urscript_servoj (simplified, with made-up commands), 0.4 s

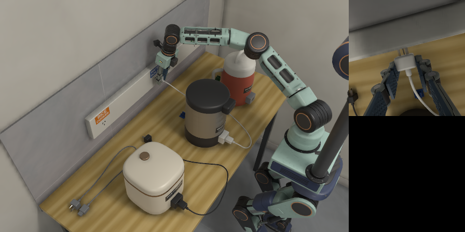R joints 21 64 70 57 -64 78 30, 727 61 182, 23 0 -97, 1 -100 0, 32. Torso joints 317. Base. Camera -53 1076 1273, 39 -56 -73, -82 -57 1
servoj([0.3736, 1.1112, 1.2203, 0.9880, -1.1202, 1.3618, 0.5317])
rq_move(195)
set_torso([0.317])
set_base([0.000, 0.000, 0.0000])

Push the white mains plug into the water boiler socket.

servoj([0.3100, 1.1482, 1.1943, 0.8638, -1.1387, 1.3532, 0.4782])
rq_move(255)
